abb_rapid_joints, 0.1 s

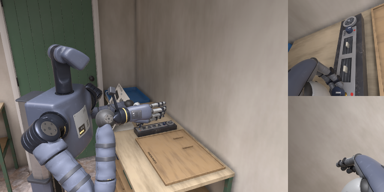R joints 44 15 -26 144 29 -80 105, 432 17 508, 21 97 -14, 97 -19 11, 96, tips 15 -12 123, 21 106 124, 4 106 125, -13 107 122, -28 104 102. L joints -36 34 46 113 23 -75 45, 266 624 78, 0 -2 -100, -43 -90 2, 15, tips 15 -30 125, 24 -57 125, 5 -62 125, -10 -43 56, -22 -42 51. Torso joints 774. Base. Camera 555 -852 871, -16 92 -35, 98 17 0
T_ROB_R: MoveAbsJ [43.9,14.6,-26.2,143.6,28.6,-79.6,105.0], vmax, fine, tool0;
T_ROB_R: g_MoveTo 96.0;
T_ROB_R: Set_thumb [14.9,-12.0,123.1];
T_ROB_R: Set_index [21.1,105.6,124.2];
T_ROB_R: Set_middle [3.9,106.3,125.3];
T_ROB_R: Set_ring [-12.5,106.7,121.6];
T_ROB_R: Set_little [-28.1,104.4,102.2];
T_ROB_L: MoveAbsJ [-36.0,33.7,46.3,112.8,23.5,-74.5,45.4], vmax, fine, tool0;
T_ROB_L: g_MoveTo 14.5;
T_ROB_L: Set_thumb [15.3,-29.9,124.8];
T_ROB_L: Set_index [23.8,-57.2,125.4];
T_ROB_L: Set_middle [5.3,-61.5,125.3];
T_ROB_L: Set_ring [-10.3,-42.8,56.2];
T_ROB_L: Set_little [-21.9,-41.7,50.8];
Set_torso [773.8];
Set_base [0.0,0.0,0.0];

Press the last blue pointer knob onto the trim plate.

T_ROB_L: MoveAbsJ [-36.0,33.7,46.2,112.8,23.3,-74.4,45.4], vmax, fine, tool0;
T_ROB_L: g_MoveTo 0.4;
T_ROB_L: Set_thumb [15.5,-47.9,119.5];
T_ROB_L: Set_index [22.0,-50.5,122.5];
T_ROB_L: Set_middle [5.7,-51.4,121.2];
T_ROB_L: Set_ring [-10.4,-43.1,56.1];
T_ROB_L: Set_little [-21.5,-41.4,51.2];
Set_base [0.2,0.0,0.0];
